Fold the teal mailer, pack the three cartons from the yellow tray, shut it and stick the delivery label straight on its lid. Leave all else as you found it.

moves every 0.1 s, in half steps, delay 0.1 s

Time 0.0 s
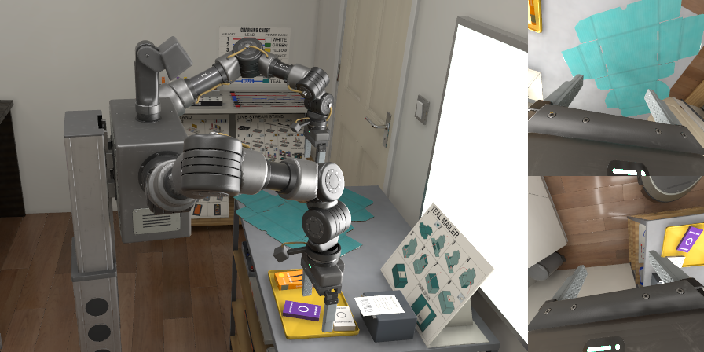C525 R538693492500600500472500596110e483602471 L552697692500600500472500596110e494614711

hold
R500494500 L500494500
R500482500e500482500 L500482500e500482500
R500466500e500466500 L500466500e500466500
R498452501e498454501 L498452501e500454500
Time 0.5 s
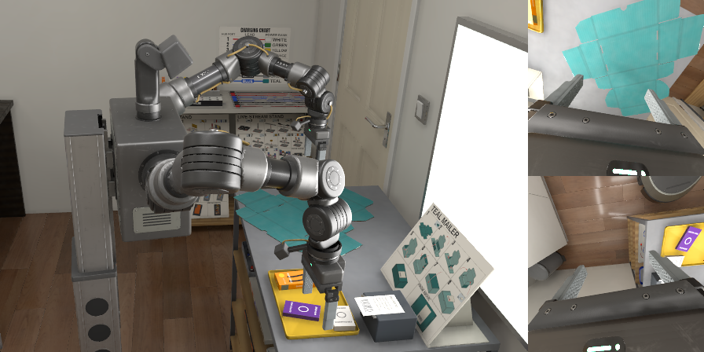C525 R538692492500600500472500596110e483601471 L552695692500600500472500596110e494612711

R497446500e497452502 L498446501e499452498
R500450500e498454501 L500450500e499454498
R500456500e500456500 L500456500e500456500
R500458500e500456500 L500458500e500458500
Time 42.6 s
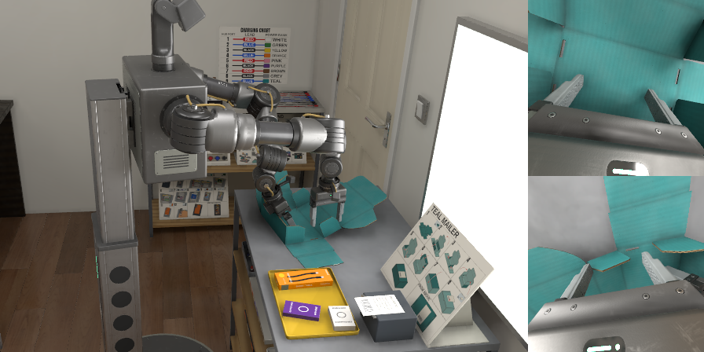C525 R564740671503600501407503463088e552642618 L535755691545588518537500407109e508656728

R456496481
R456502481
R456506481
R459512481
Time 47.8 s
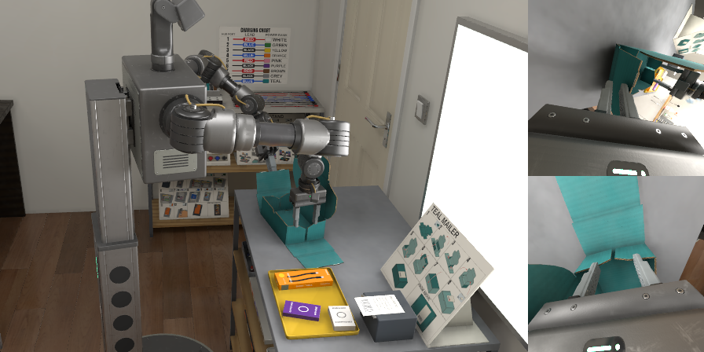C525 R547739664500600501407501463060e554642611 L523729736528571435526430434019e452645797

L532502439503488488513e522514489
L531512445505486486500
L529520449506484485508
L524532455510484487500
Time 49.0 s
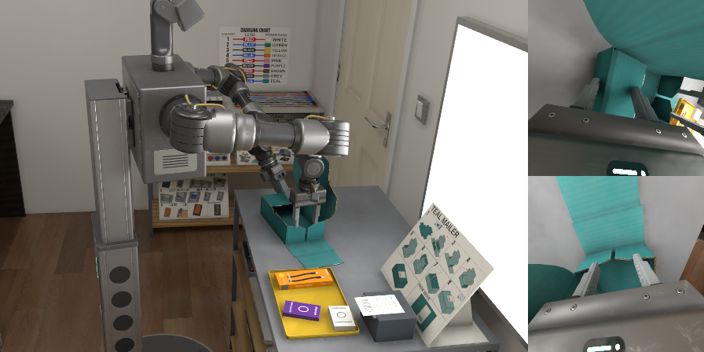C525 R547739664500600500407500463060e554642611 L533741713547587485535465413057e481652778

L504540515538500511484
L500538520522500509500
L500538513509500506490
L501526512502498503489
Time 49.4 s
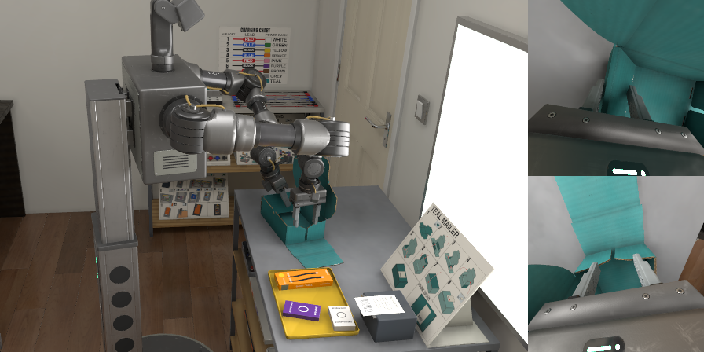C525 R547739664500600500407500463060e554642611 L533748714542590511537494407041e496652760

L502512506500500503468
L500502510505500504500
L500494507505500504500
L502494503504500502500
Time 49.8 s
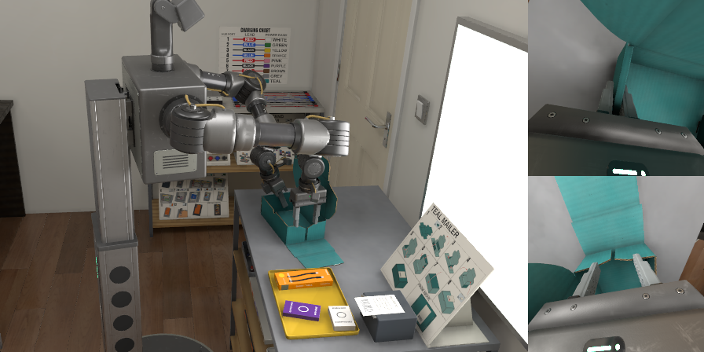C525 R547739664500600500407500463060e554642611 L532750717540590514538498407009e496653759

L502496503
hold
hold
L502520503497500500507
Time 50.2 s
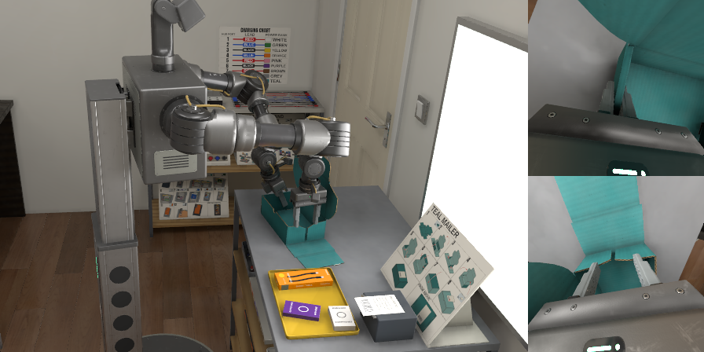C525 R547739664500600500407500463060e554642611 L532750717539591517538501407009e497652758

L502538503
L501544504
R506518498500498500503 L501554504
R512492489498486501500 L504546505500500503507
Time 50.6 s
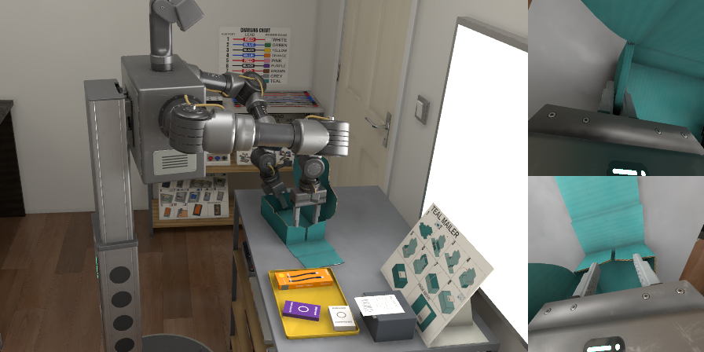C525 R547739664500600501407500463060e554642611 L532752717540590516538500407009e496655759

R520464473498472501497 L504544505
R531460455500452500500 L506538505
R536478441500438500497
R538500434500432500497
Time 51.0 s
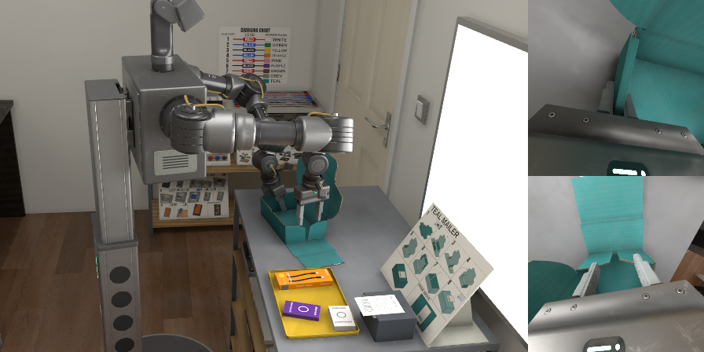C525 R550734659500600500416500446057e555636606 L531755717535592515538500407009e496656759

R538508437498430501500e507476450
R537516443498430501500
R534522448500430500497
R533530451500430500500
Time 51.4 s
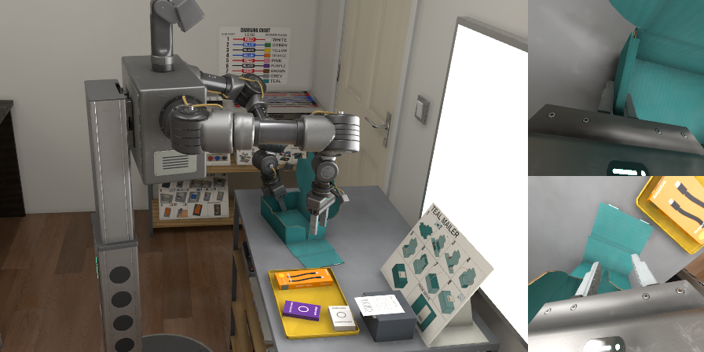C525 R556734646500600500451500413054e557632595 L531755717535593515538500407009e496656759

R530532453500430500497
R530534453498428501500e500518463
R531534455498430501497e499522461
R527530463500440500500e498526464
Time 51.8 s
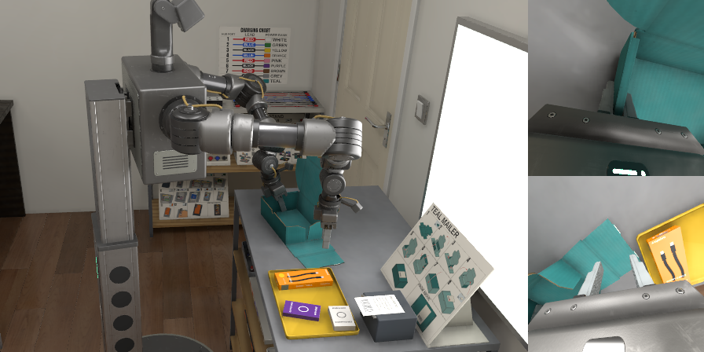C525 R562740635500600500499500400048e557634587 L531755717535593515538500407009e496656758

R522526469500454500497e497520470
R516518481500468500500e499512481
R511512492500480500497
R509506498
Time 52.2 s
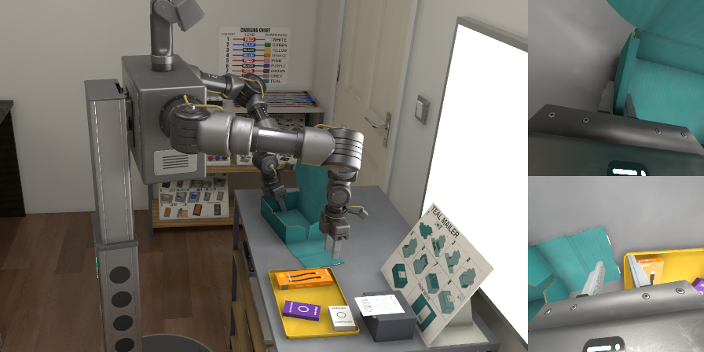C525 R565745628500600500534500406042e557637581 L531755717535593515538501407009e496656758

R506504501498498501497
R504504502498500501500
R505504504500500500497
hold
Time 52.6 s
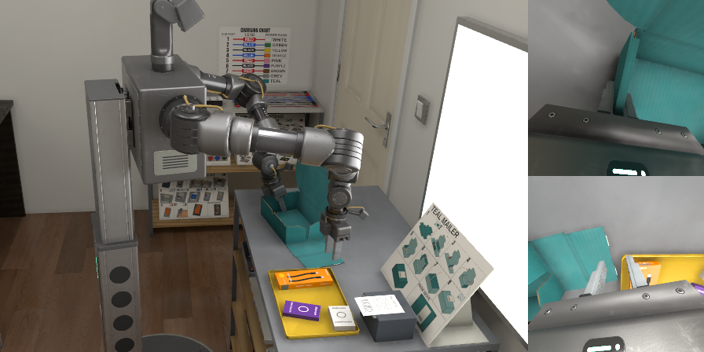C525 R566745627500600500537500407036e557638581 L531755717535593515538500407009e496656758

R505504504498500501497
hold
R505504504500500500497
hold
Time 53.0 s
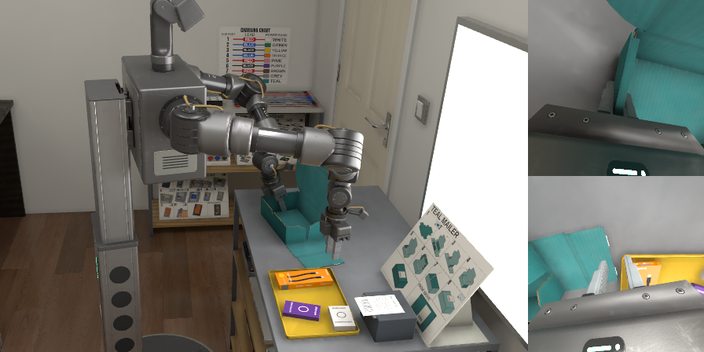C525 R566745627500600500537499407030e557638581 L531755717535593514538500407009e496656758

R504502502501500502497
hold
R505504504498500501497
R505504504
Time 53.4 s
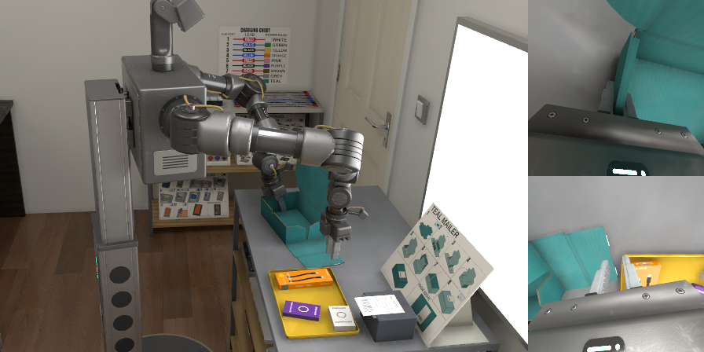C525 R566745627500600500537500407024e557638580 L531755717535593514538500407009e496656758

R505504504498500501497
hold
R505504504500500500497
hold
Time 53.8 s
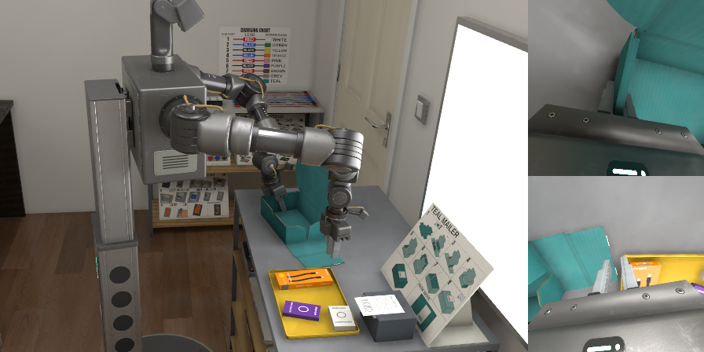C525 R566745627500600500537500407018e557638581 L531755717535593514538500407009e496656758

R504504502500500500497
hold
R507504502500500503497
hold
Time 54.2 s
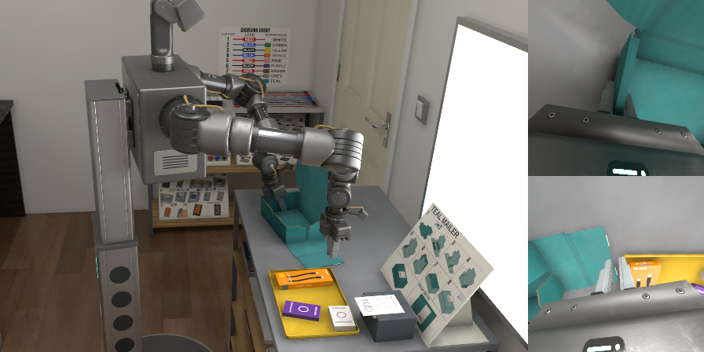C525 R566745627501600500538500407012e557638581 L531755717535593514538500407009e496656758

R505504504500500500497
hold
R500498510500510500510
R495486526498534501500
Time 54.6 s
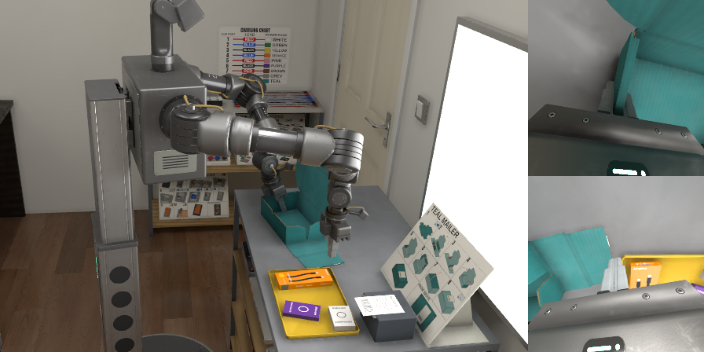C525 R566745627500600500538500407000e557638581 L531755717535593514538500407009e496656758

R487476542498556501520
R481472549498566501500
R480470550501566502510
R483470550501568502500
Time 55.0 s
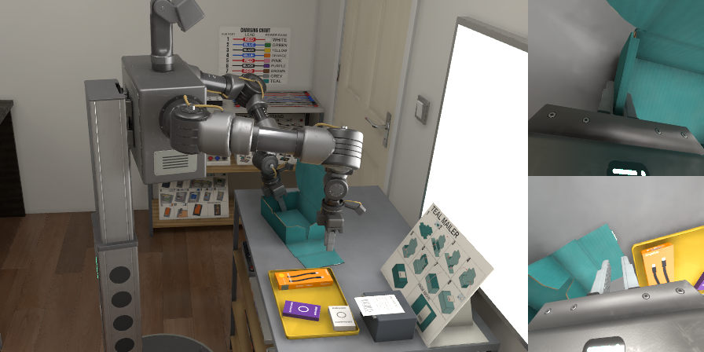C525 R563741632500600500511500401020e557637584 L531755717535593514537500407009e496656758

R484472549498568501510e500492537
R481476551498566501500e500494540
R480480554500566500510e499498538
R477490559500568500500e496510545
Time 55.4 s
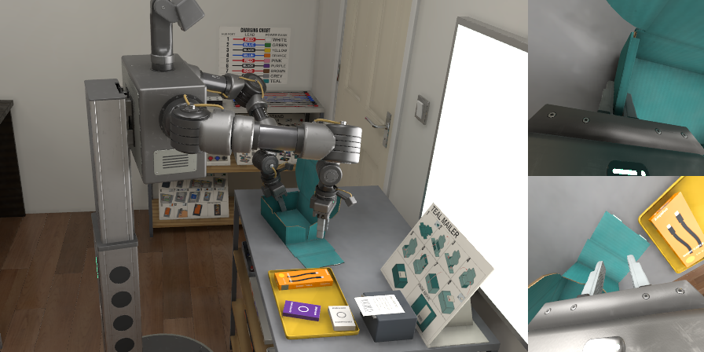C525 R558734643500600500459500409040e557636590 L531755717535593514537501407009e496656758

R475498563498568501510e493514555
R472506566500566503500e491518559
R472510566501562502506e490510557
R478516554500552500500
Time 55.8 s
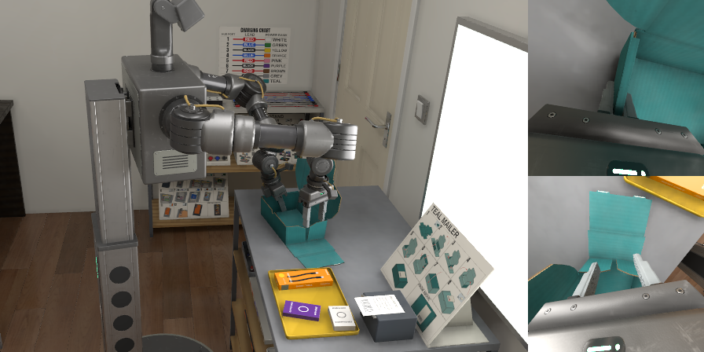C525 R552732656500600500421500438060e556639601 L531755717535593514537500407009e496656758

R487520540498538501500
R495524521498520501500
R503526508
R504528502
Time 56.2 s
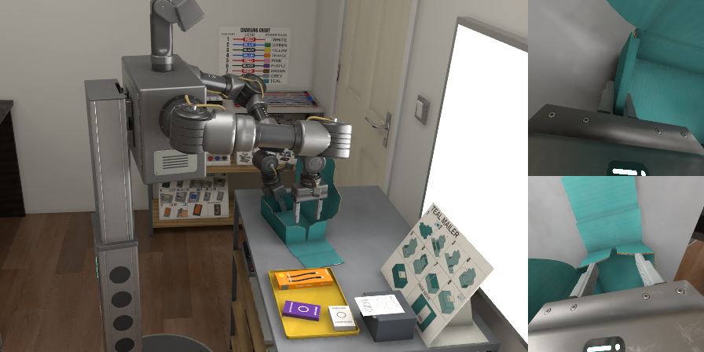C525 R547735664500600500407500462066e554642609 L531755717535593514537500407009e496656758

R506528501
R505526504
R505524504500500500494
R505526504
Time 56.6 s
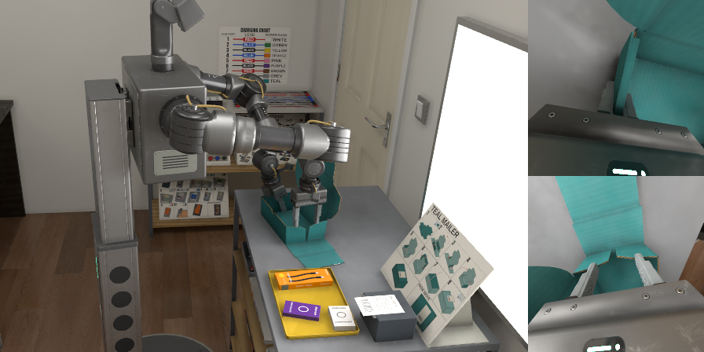C525 R547739664500600500407500463065e554645610 L531755717534593514537500407009e496656758

R504528502
hold
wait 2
L509536506
L509538506
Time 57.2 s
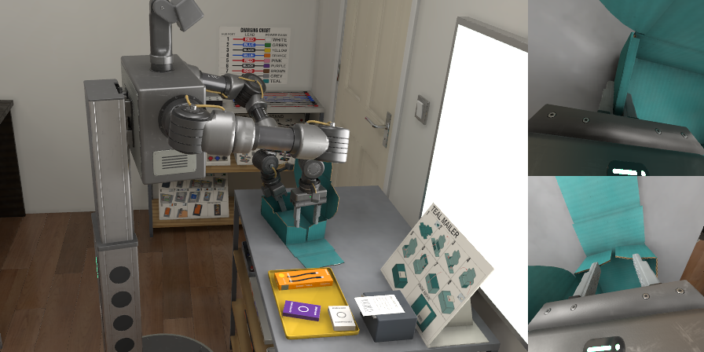C525 R548739664501600500407501463058e554645610 L531755717534593514537500407009e496656758

L509540506
R506520501500498503497
R513492490500486503500
R523466478501472502500
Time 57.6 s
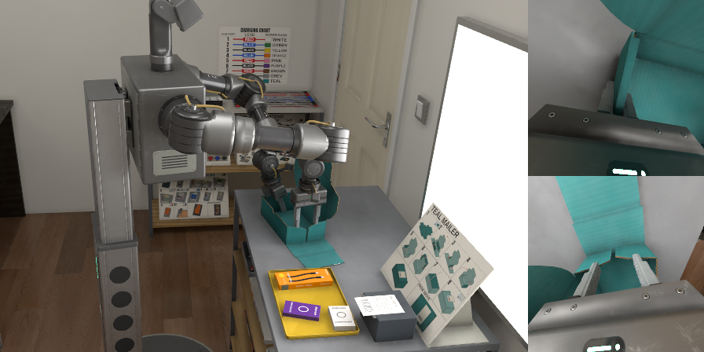C525 R548739664500600500407501462059e554645610 L531755717534593514538500407009e496656758

R535462459500452500497
R539478441500438500500e514458442
R538500434498432501497
R538508437498430501500
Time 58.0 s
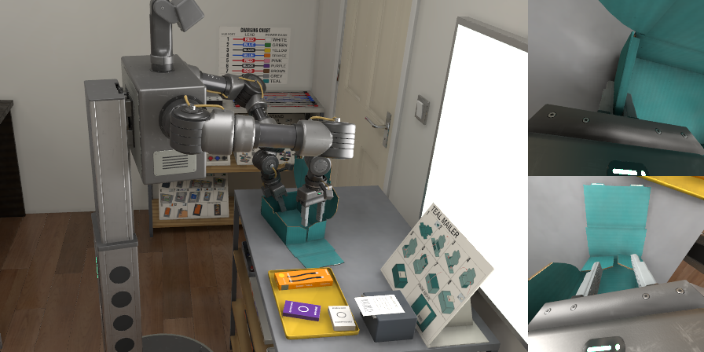C525 R552733655500600500423501436052e556638601 L531755717534593514538500407009e496656759

R537518443498430501497
R535524449501430502500
R533530451500430500497
R531534452500430500500e501496467
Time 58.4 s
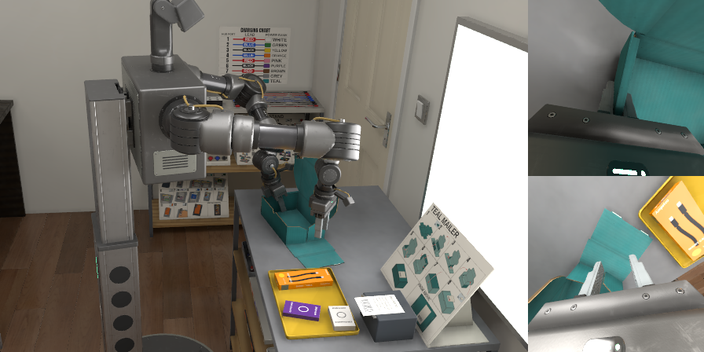C525 R559735643500600500463500407046e557636590 L531755717534593514538500407009e496656759

R531536455498430501497
R531534457498432501500
R527530463500440500497
R521526472500452500500
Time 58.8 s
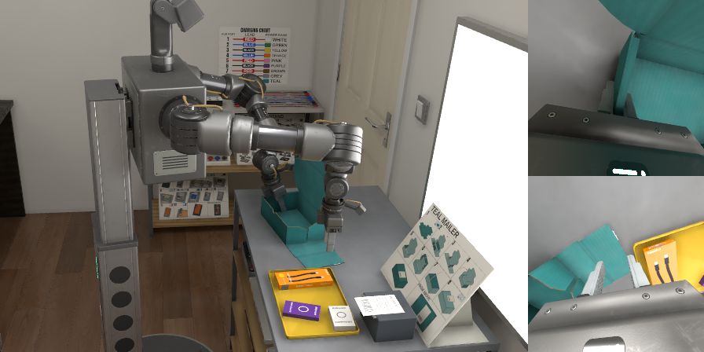C525 R564742632500600500512500401040e557636585 L531755717534593514538500407009e496656759

R516518481500468500497e499508486
R513512490498480501500e498506487
R510508497498492501497
hold
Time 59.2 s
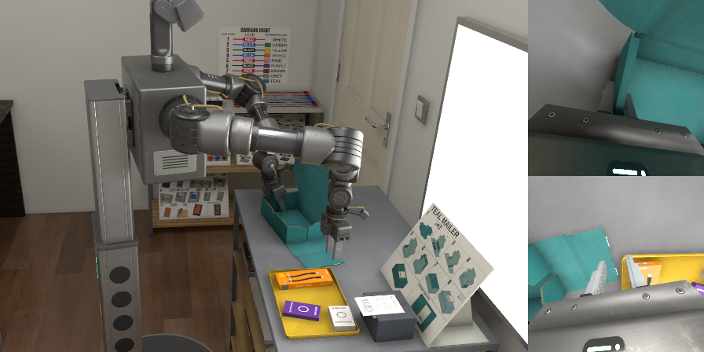C525 R566745627500600500536500407034e557637581 L531755717534593514538500407009e496656759

R505504504500500500497
hold
R505504504500500500497
hold
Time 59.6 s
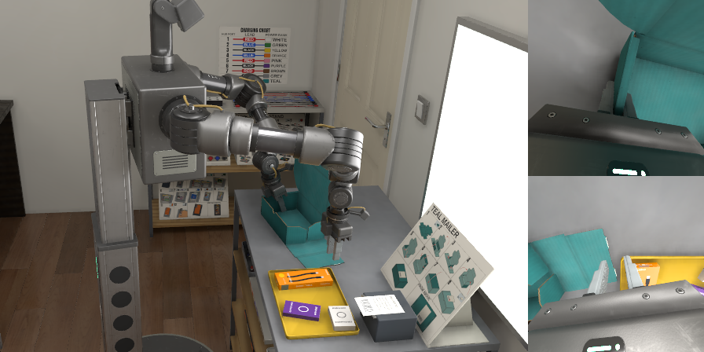C525 R567745627500600500538500407028e557637581 L531755717534593514538500407009e496656759

R505504504500500503497
hold
R505504504498500501497
hold
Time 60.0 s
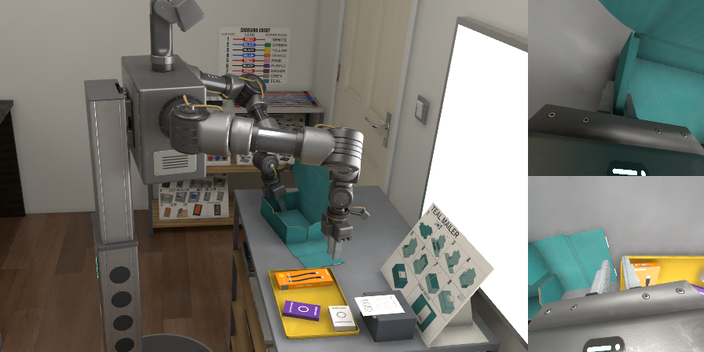C525 R567745627500600500538500407022e557637581 L531755717534593514538500407009e496656759

R505506504500500500497
hold
R505504504500500500497
hold
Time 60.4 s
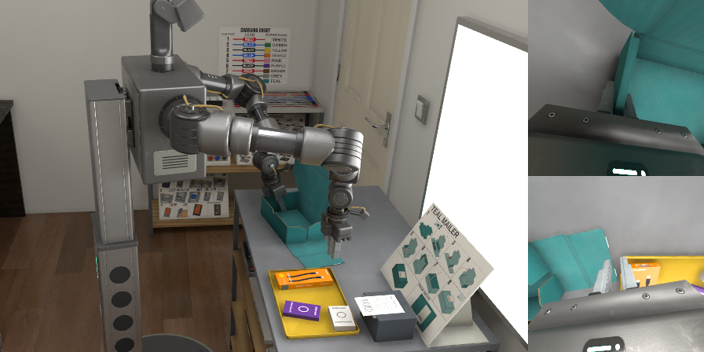C525 R566745627500600500538500407016e557637581 L531755717534593514537500407009e496656759

R507504502498500501497
hold
R505504504500500503497
hold
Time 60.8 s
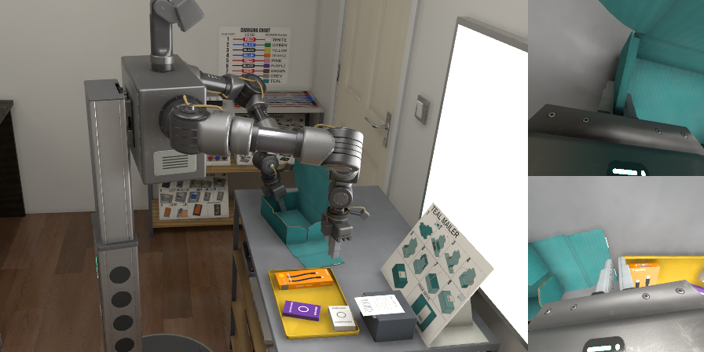C525 R567745627500600500538500407010e557637581 L531755717534593514537500407009e496656759

R505504504500500500497
R507508502500500500495 L510536507503500488490
R511518504 L510530507
R515528506 L511524504
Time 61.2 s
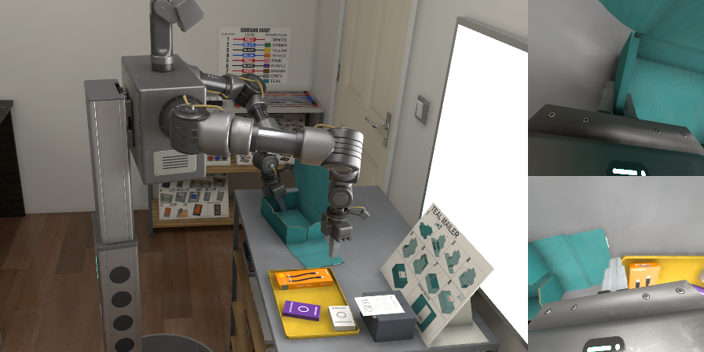C525 R567745627500600500538500407000e557637581 L531755717534593514537500407009e496656759

R513536508e498534507 L512518503
R509538506e495540504 L512514503e503508490
R504540502e495538504
R504534499
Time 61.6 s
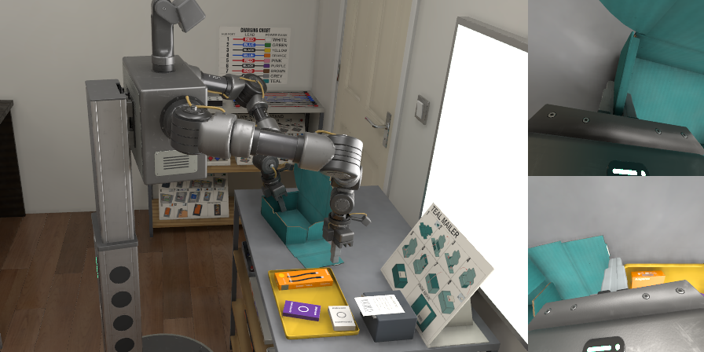C525 R568751628499600500538500407000e557643582 L531755717534593514537500407009e496655758

R503530500 L511516504504498489500
R498522504
R492512509
R488508511
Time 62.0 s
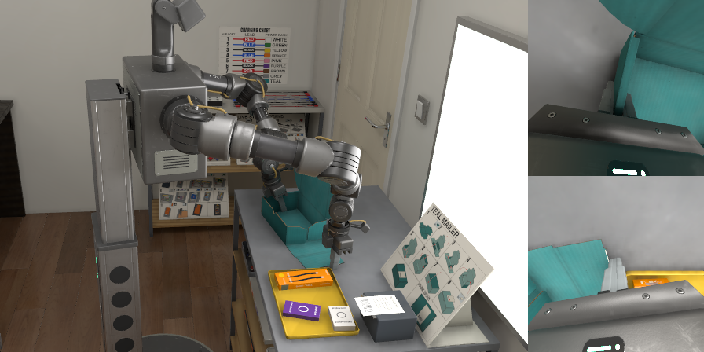C525 R568757628500600500538500407000e556647583 L531755717535593514537500407009e496655758

R485508514
R484504515
R484498515
R486492515506498505500
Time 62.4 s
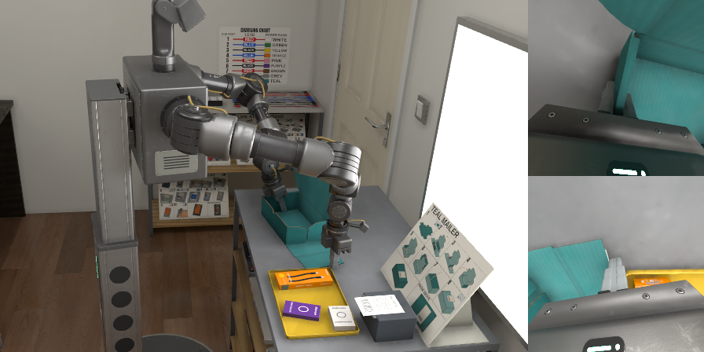C525 R568757628501600499537499407000e556647584 L531755717534593514536500407009e496655758

R492486516517498510500 L510514503
R492484516528498514500
R492484516535498517500
R494486515539498519500
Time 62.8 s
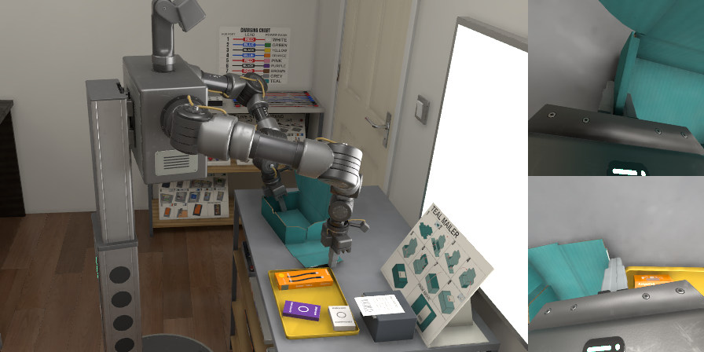C525 R567755628498600505537505407000e556647577 L531755717535593514536500407009e496655759

R492488516544498519500
R493488518547498520500
R491488519547498520500
R489486523543498518500
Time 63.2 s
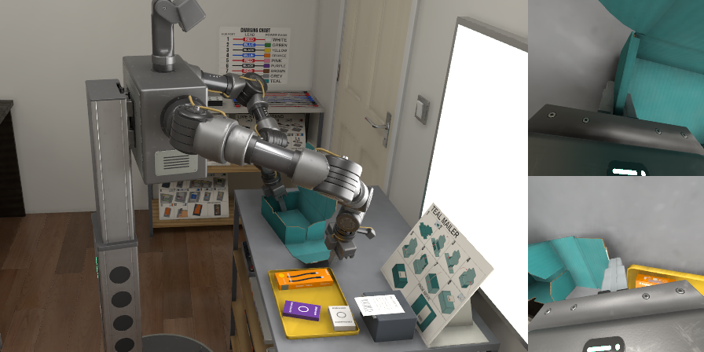C525 R567752629486593535534537414000e552649562 L531755717535593514536501407009e496655759

R487484527540498517500
R489474528536498515500
R490458530530498513500
R489444533520500507500
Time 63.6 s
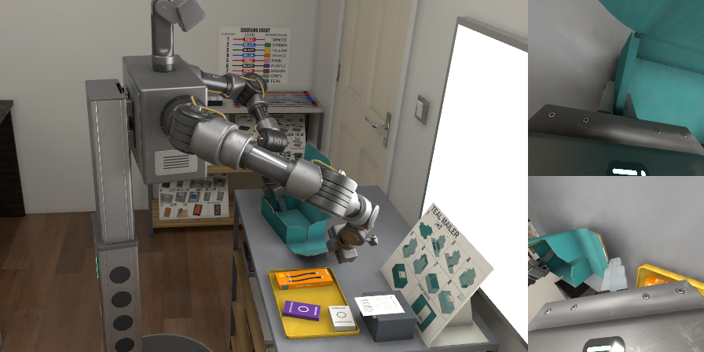C525 R564748633476577558529563428000e548654554 L531755717535593514537500407009e496655758

R487436542511500504500 L510516500
R485438546e508470501
R485446546
R485458546500502500520
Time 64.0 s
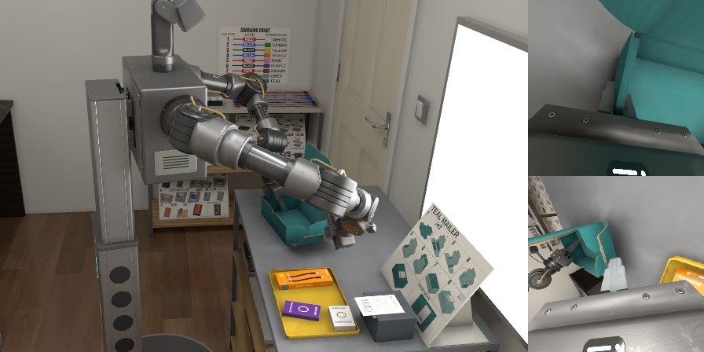C525 R561735641473571565527571435000e548651552 L531755717535593514537501407009e496655758

R480472554502506496500
R476484562504510492534
R476496568504512489500
R479506565506512488518 L508516501
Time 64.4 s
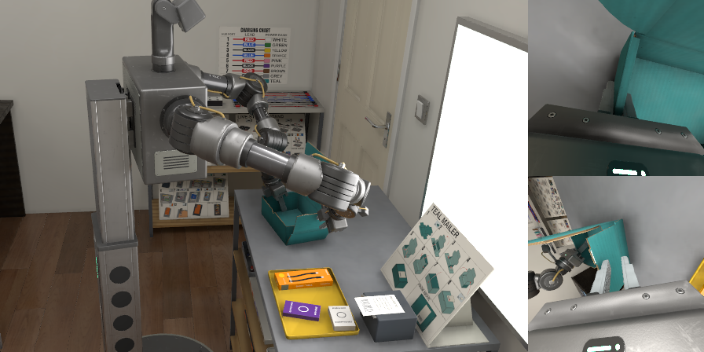C525 R557728651478571567526571434028e549649554 L531755717535593514536500407009e496655758

R482514560506514485500
R484524552505516484508
R486532545501516484500
R489536538498514484503
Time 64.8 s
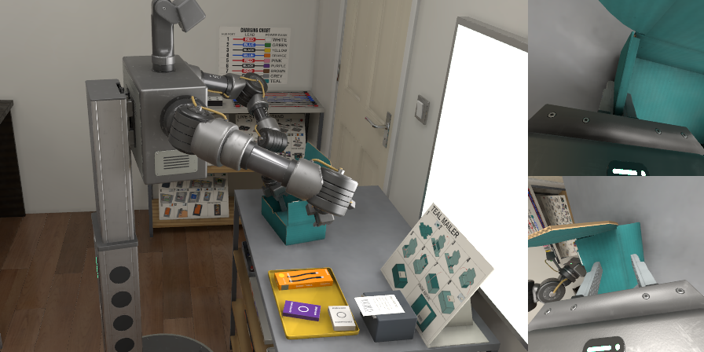C525 R553730664492570571527570434054e549656558 L531755717535593514536500407009e496655758

R494538529494512485500e502522533
R497538522483510480500 L508516501
R498536517457508472500
R498534511438506464500
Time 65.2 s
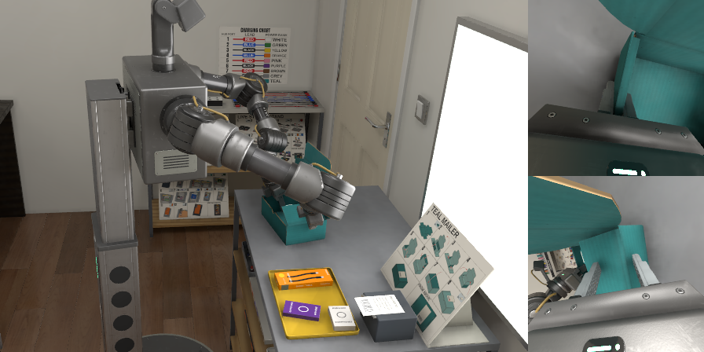C525 R551736669505572570528566430057e550661565 L531755717535593514536500407009e496655758

R503532508435504459500
R507536502441502461494
R511536494454502472500
R510538487468502484484
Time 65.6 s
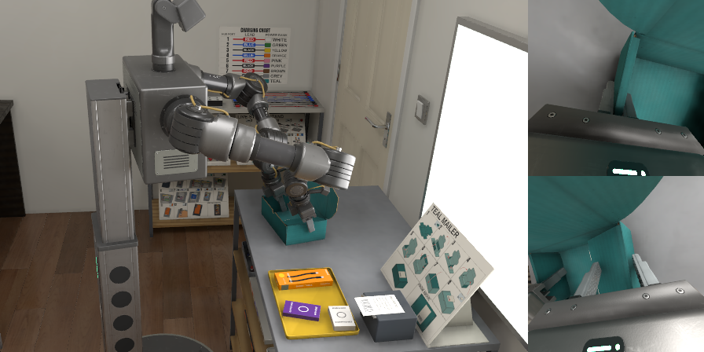C525 R550743671531589533537521410057e554655596 L531755717534593514537500407009e496655758

R511538484482500493500
R508534487492500499490e494512512
R507520490496500501489e498504501
R505508494498500501469e500498500
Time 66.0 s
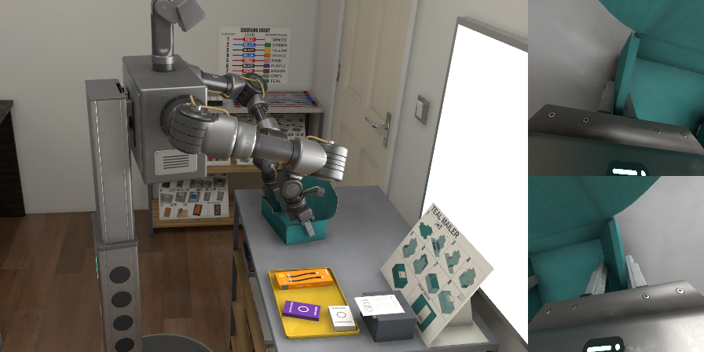C525 R551750669538590520538504407032e552657607 L531755717534593514537500407009e496655758

R506498488494500499500
R508494487490500497500
R507496490
hold
